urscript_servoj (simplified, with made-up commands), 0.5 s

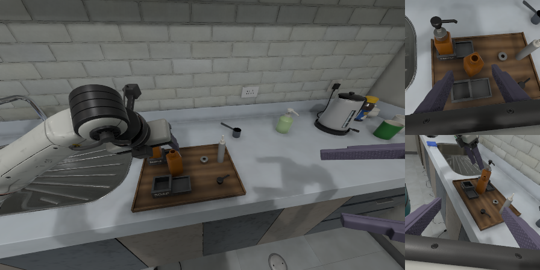R joints -23 40 82 139 -49 98 -28, 247 -293 1147, 53 73 -43, 82 -56 7, 128. L joints 75 25 -61 119 -126 102 77, 496 41 1066, 56 -18 -81, -7 -98 16, 80. Torso joints 382. Base. Camera 155 -18 1366, 78 -17 -60, -21 -98 0
right: servoj([-0.4040, 0.6916, 1.4237, 2.4213, -0.8630, 1.7107, -0.4960])
right: rq_move(0)
left: servoj([1.3123, 0.4297, -1.0574, 2.0683, -2.2008, 1.7785, 1.3416])
left: rq_move(96)
set_torso([0.382])
set_base([0.000, 0.000, 0.0000])

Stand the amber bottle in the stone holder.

right: servoj([-0.4038, 0.6916, 1.4234, 2.4210, -0.8621, 1.7106, -0.4960])
left: servoj([1.4927, 0.1752, -1.3262, 1.7119, -2.1472, 1.8518, 1.6468])
